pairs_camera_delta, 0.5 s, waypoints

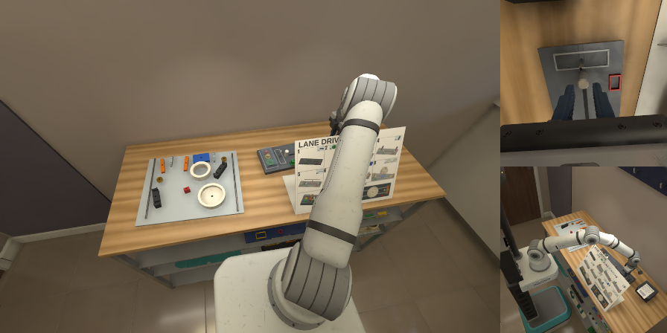R 399 -134 981, 0 62 78, 26 76 -60, 26. Base. Head -9 52. Camera 763, 0 -62 -78

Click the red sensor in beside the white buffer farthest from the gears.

position x=-116 y=+17 z=-50 rotation rx=-0.3 ry=-0.5 rz=-0.8 grip=+3 | base forward=+0 left=+0 turn_left=+0.0 | head pan=-0.2 tilt=-0.1
